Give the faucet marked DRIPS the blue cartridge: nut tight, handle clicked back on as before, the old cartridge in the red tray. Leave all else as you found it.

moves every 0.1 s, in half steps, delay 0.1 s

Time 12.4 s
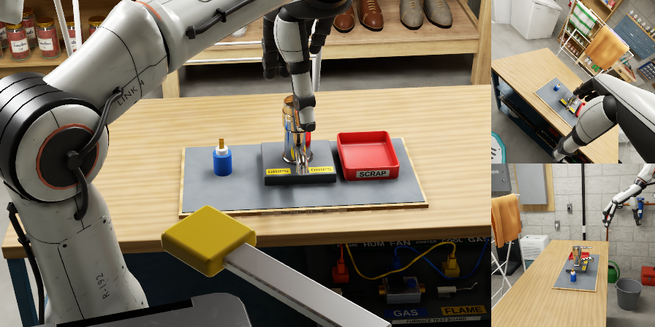C533 R515637508500600500477500597136t521485675i530648677m506649678r482650673l460647646e452595410

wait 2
Re499494499
Re499488499
Re497482497
R500502500e496476496
Re496472496
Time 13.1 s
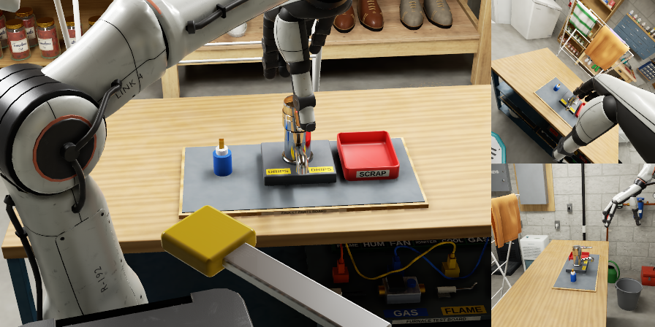C533 R515637509500600500477500597136t521485675i530648677m506649678r482650673l460647646e452591410

Re496468496
R499500499e494464494
Re494460494
Re496458496
Re497458497
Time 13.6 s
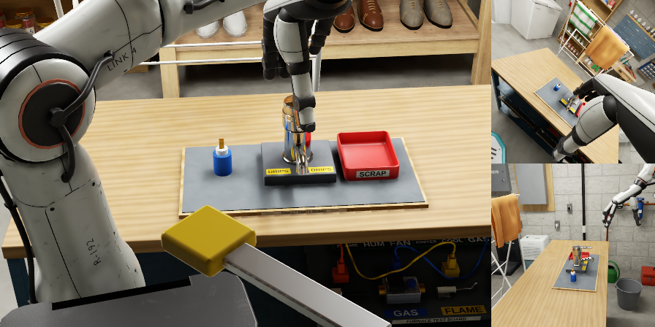C533 R515637508500600500477500597136t521485675i530648677m506649678r482650673l460647646e451581409

Re499460499
Re499460499
Re499462499
Re499462499
Re500466500
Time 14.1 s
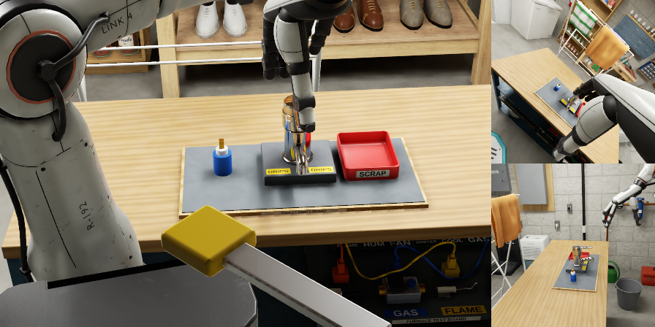C533 R515637508500600500477500597136t521485675i530648677m506649678r482650673l460647646e451570409

R499498499e500472500
Re500478500
R500498500e500482500
Re500488500
hold
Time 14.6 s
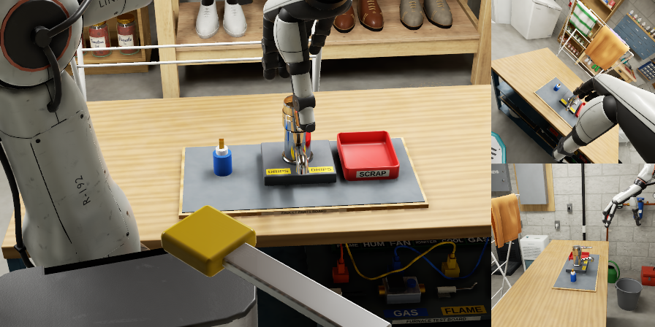C533 R515637508500600500477500597136t521485675i530648677m506649678r482650673l460647646e451564409

hold
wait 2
Ri501500500m501500500r500482502l500495503
Ri503500500m502500500r500445491l503462510
Ri503500500m503500500r502414454l509421491
Rr504430429l510417449
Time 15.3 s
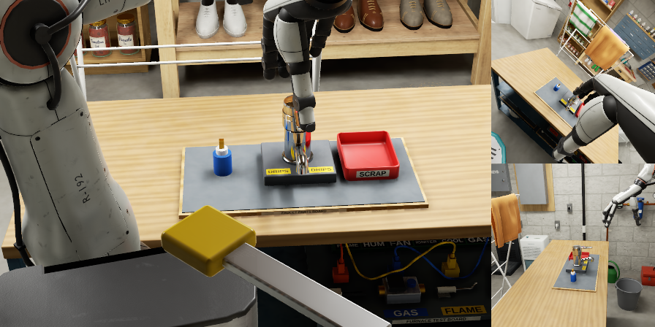C533 R515637508500600500477500597136t521485675i532648677m507649678r482608669l462621655e451564409

Rr502470439l505452434
Rr501495471l501491455
Ri501500500r501500493l499503482
Rt500501500i501497501m500499500r501500494l501501493
R500502506500506500500t500506501i500491501m500493500
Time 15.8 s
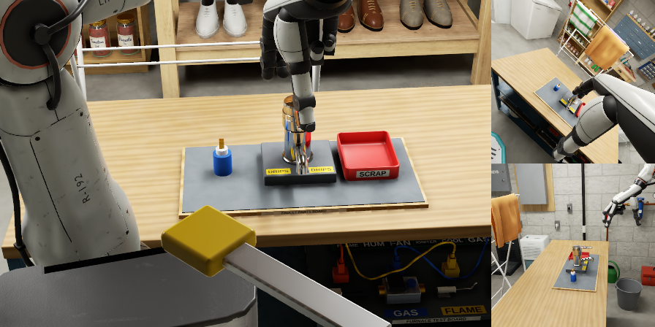C533 R515637508500600500477500597136t521484675i533648677m509649678r486557599l469556589e451564409

R500506517500514500500t500511501i500486501m500488500
R502514535500528500500t500515501i500488500m500488500
R506522555500542500500t500513500i500490499m500488500
R507524562501548499500t500512500i500489500m500488500
R506522558500546497500t500506500i500495500m500488500
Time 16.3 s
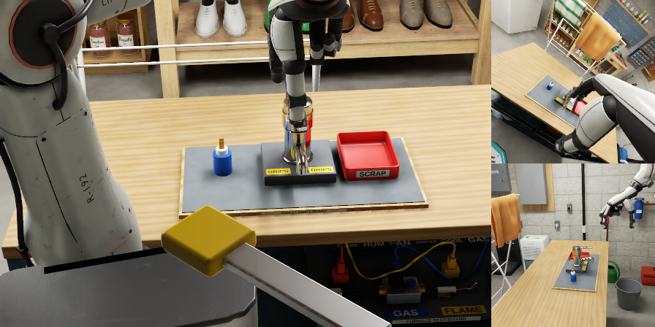C533 R516641518499600499502501600107t522502677i533629678m509633678r486557594l470555585e453564409

R504520554503546497500t500506500i500495500m500495500
R504518554503544497500t500502500i500499500m501500500
R506518552503542497500t500513500i500493500m500496499r500500497l500500498
R507518551503540497500t500502500i500499500m500498500r500500499l501500500
R504518551503540497500l500500501
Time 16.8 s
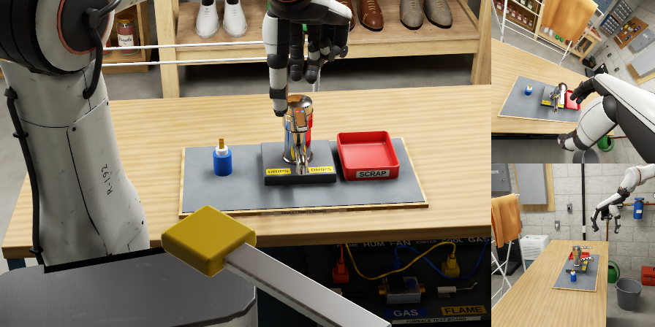C533 R518647532499600499543502590086t522514677i533621678m509623677r486557593l470555584e459563413

R504518551501540496500l500500501
R506520552501540496500
R507520556501542499500
R507524565501550499500
R508528573500558497500
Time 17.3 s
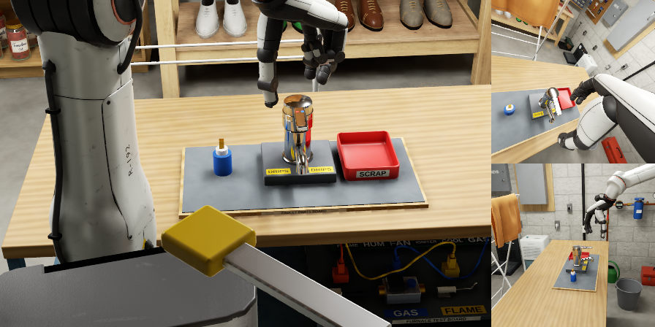C533 R519652547499600499575501566091t522511677i533622678m509623678r486557593l470555585e466563429

R509530578500562497500
R509530580500564497500
R509530572500558497500
R507524559500548497500
R504516542500534497500
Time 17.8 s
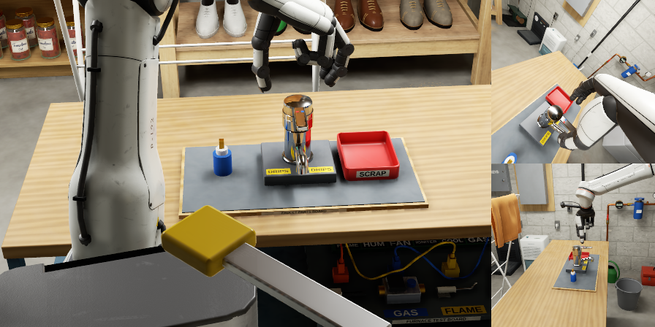C533 R521660566499600499598501521091t522511677i533623678m509623678r486557593l470555585e470571456

R502510527501520499500
R500504511500510500500
hold
hold
hold
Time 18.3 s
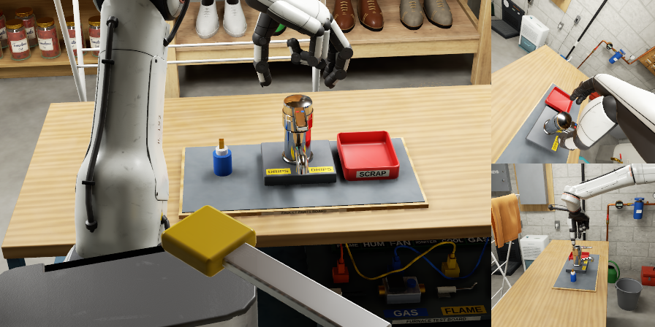C533 R522663573500600499600500502091t522511677i533623678m509623678r486557593l470555585e471577468

hold
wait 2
R501496496
hold
R500496497
hold
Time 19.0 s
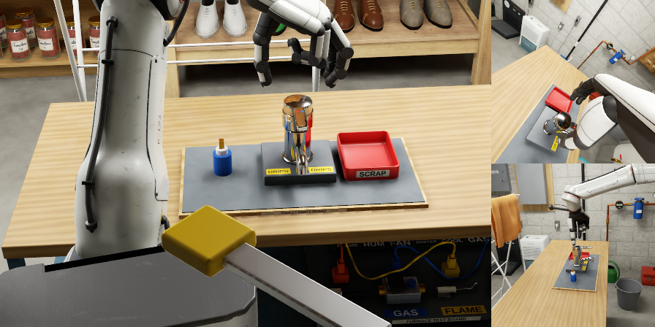C533 R522662573500600499600500502091t522511677i533623678m509623678r486557593l470555585e471577467

hold
R500510494t500505500i500496500m500496500
R500524492t500506500i500495500m500495500
R500540492i500495500m500495500
R500550494t500505500i500495500m500495500
R498556496t500504500i500495500m500495500
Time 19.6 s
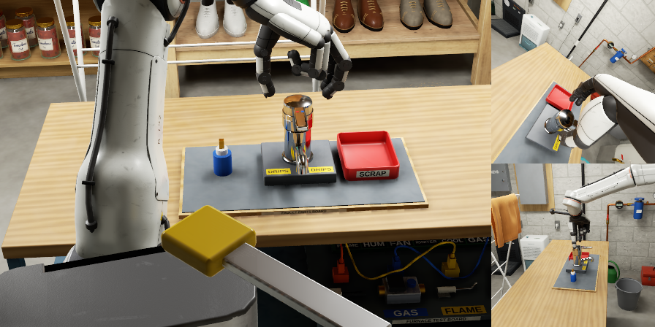C533 R522669572500600499600500502080t522516677i533617678m509618678r486557593l470555585e471577468

R500550497t500504500i500495500m500495500
R500536497t500504500i500495500m500495500
R500522497i500495500m500495500
R500508497t499504500i500495500m500495500
Rt499504500i500495500m500495500
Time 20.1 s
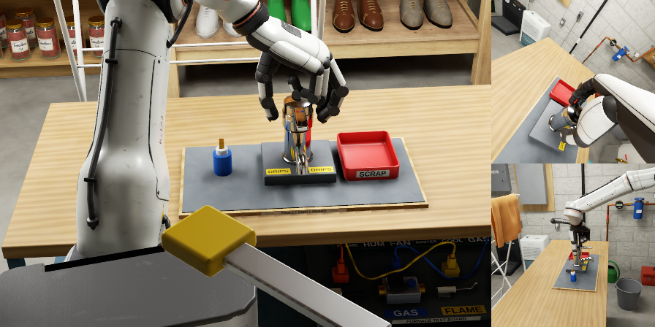C533 R522680572500600499600500502066t522522677i533609678m509610678r486557593l470555585e472579471

Rt500504500i500495500m500495500
Rt500504500i500495500m500495500
Rt500504500i500495500m500495500
Rt500504500i500495500m500495500
Rt500504500i500495500m500495500
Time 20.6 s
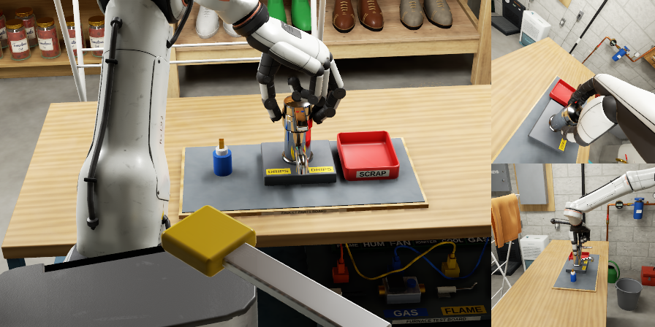C533 R522680572500600499600500502053t521528677i533602678m509602678r486557593l470555585e472579471

Rt500501500i500499500m500499500
Rt501516497i499493498m500493497r500500498l500500498
Rt503533492i498485496m500485495r500500496l501500496
Rt504544486i498479494m499479492l501501496
Rr500500496l501501496
Rt503543486i498477494m499478492r499500496l501501496
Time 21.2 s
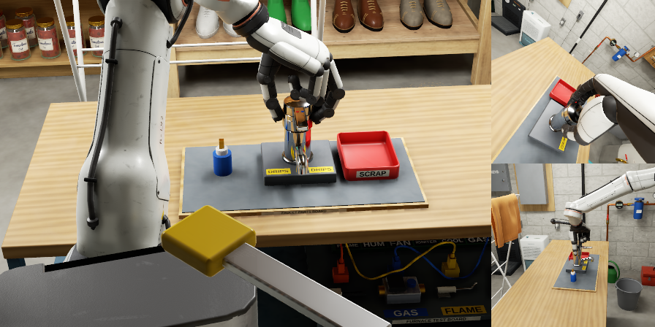C533 R522680572500600499600500502047t522532676i534599678m508600678r486557589l470556580e472579471

Rr499500496
Rr500501496l500501497
R500490497r500501496l500501497
R500482497
R500470497t503543486r499501497l500501497
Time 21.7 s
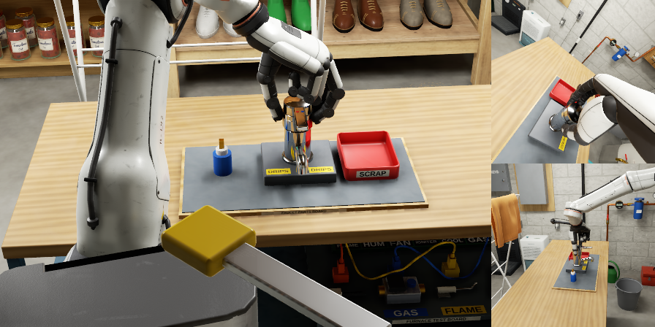C533 R522680572500600499600500502046t522532676i535599678m508600678r486558583l470558575e472579471

R499456499
R499448499r500502498l500501498
R499442499
R496430496
R491430492500504500500r499502499
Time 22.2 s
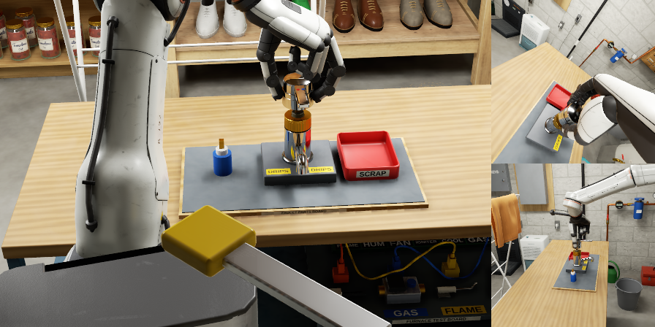C533 R522667572500600499600500502046t521532676i535599678m508600678r486560580l469559573e471577468

R481454482500512500500
R471486472500516500500
R459524461500524500500
R451554456499530499500
R442576451497532500500
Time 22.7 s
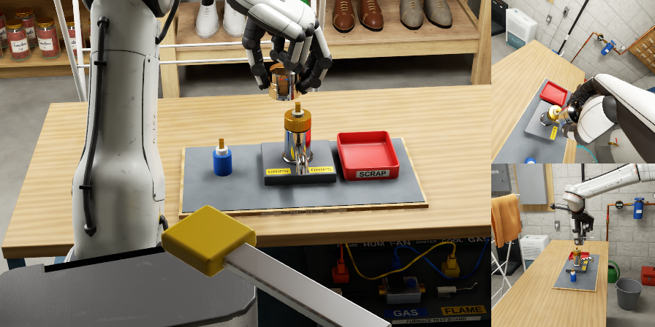C533 R513665564500600500599500483046t521532676i535599678m508600678r485561580l469559572e468575464

R439580448499534501500
R442584445499534501500
R445586448499532501500
R456590459499526501500
R471592472499518501500
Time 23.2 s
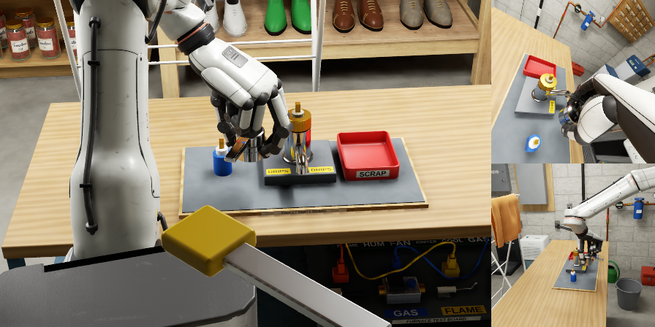C533 R498689551500600500589500455046t521532676i535599678m508600678r485561580l469559572e464577469

R488578486
R497560494499502501500
R500536497
R500520497
R500506497
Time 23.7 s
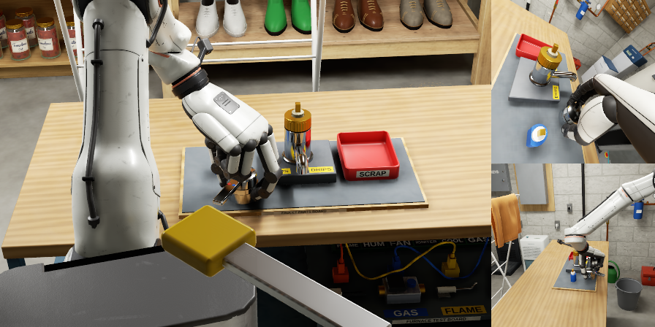C533 R496704549500600500588500452046t521532676i535599678m508600678r485561580l469559572e463582475

hold
hold
Rt504533491i497483496m500483495
Rt501511498i499494499m500494499
Rt500499500i500501500m500501500
Rt500499500
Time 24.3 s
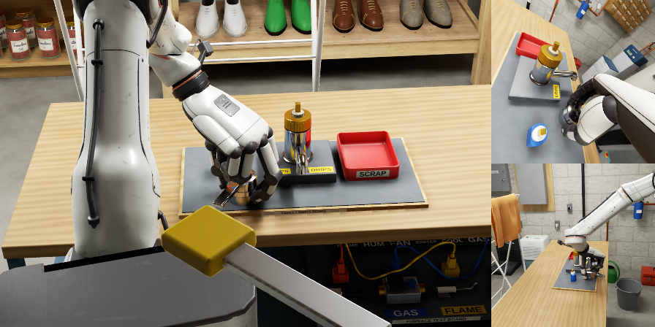C533 R496704549500600500588500452049t521530677i534600678m509601678r485561580l469559572e463582475

Rt500499500i500502500m500502500
Rt500499500i500502500m500502500
Rt500495500i500505500m500505500r500499502l500499502
Rt500490500i500510500m500510500r500500505
R500488497t500489500i499512500m500512500r500499506l501497507
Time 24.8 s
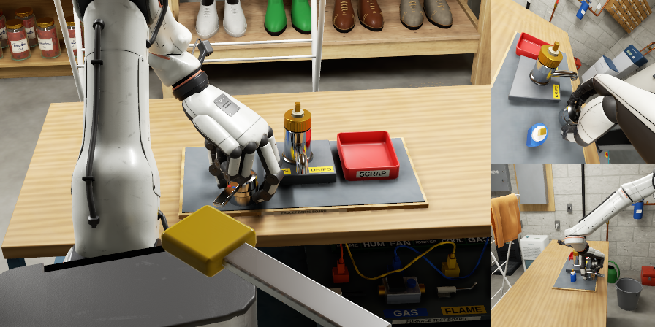C533 R496704549500600500588500452062t521524677i534607678m509608678r486560582l468558574e463582475

R501474499t500493500r501495506l501499504
R503452500r500496506l502497505
R509436505500504500500r500499506l501498504
R525430521500510500500i500501500r500501505
R542434534500518500500r500500503l501500502
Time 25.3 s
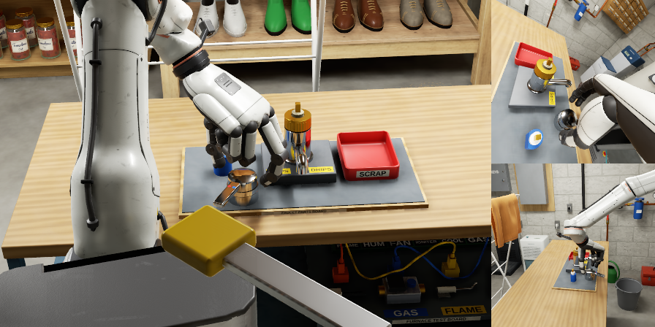C533 R497692550500600500587500450077t521517677i533615678m509616678r486557591l470554581e464579472

R555438547499524501500r500500502l501501502
R565442553499526501500
R567444555500526500500l500501502
R561448552501526499500
R552456544501522499500
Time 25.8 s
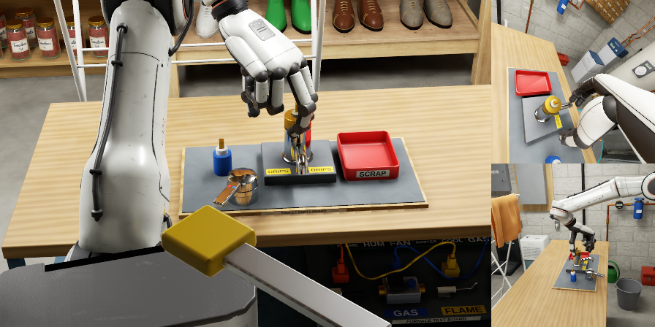C533 R513676564499600499573500432078t521517677i533616678m509616678r486557594l470555584e471588482

R543468536500518500500
R529478525501512499500
R519486515501506499500
R507492504
hold
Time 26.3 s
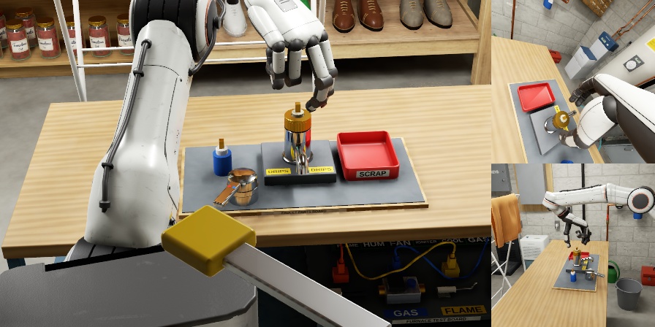C533 R522669572499600499564500423078t521517677i533616678m509616678r486557594l470556585e477602492

hold
hold
hold
R499500499
hold
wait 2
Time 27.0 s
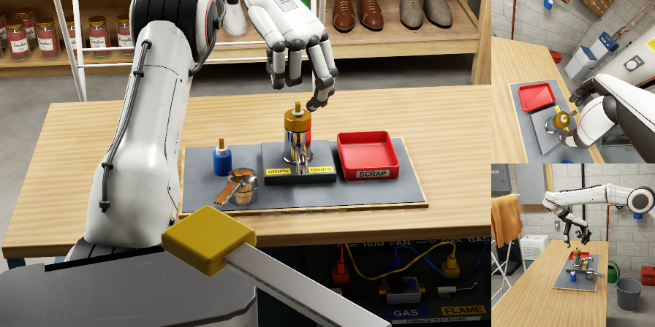C533 R522669572500600500564500423078t521517677i533616678m509616678r486557594l470556585e477602492

R500512497500502500500t500503500i500497500m500497500
R500528497t500505500i500495500m500494500
R500546497t500505500i500495500
R499552499t500504500i500495500m500494500
R497544497t500504500i500495500m500494500
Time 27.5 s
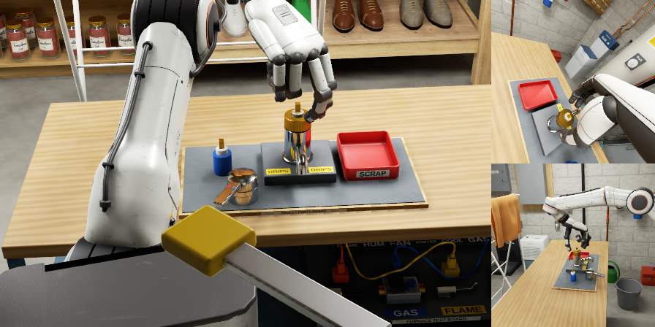C533 R522678572500600499563500423067t521522677i533610678m509610678r486557594l470556585e477604493

R497528497t500504500i500495500m500494500
R500510497t500504500i500495500m500494500
Rt500504500i500495500m500494500
Rt500504500i500495500m500494500
Rt500504500i500495500m500494500
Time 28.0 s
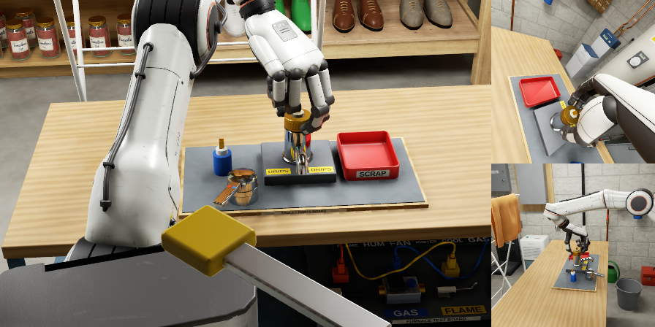C533 R522682572500600499563500423052t522528677i533602678m509600678r486557594l470556585e477604494

Rt500504500i500495500m500494500
Rt500505500i500495500m500499499
Rt500505500i500494500
Rt500505500i500499500
Rt499500500i500498500
Rt501515497i499490498m500492498r500500498l500500498
